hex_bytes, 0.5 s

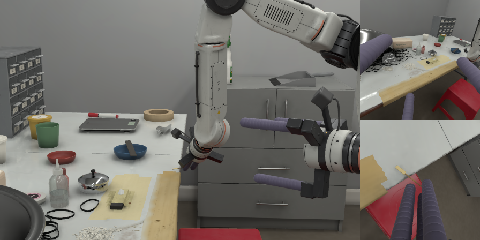R 31 532 1567, -26 67 70, -23 -74 63, 14. L 147 246 860, -77 7 64, 58 -34 74, 116. Camera 544, 0 24 97, 100 0 0

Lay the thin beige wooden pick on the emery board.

8027E7854800800800DFF800800800800800800000
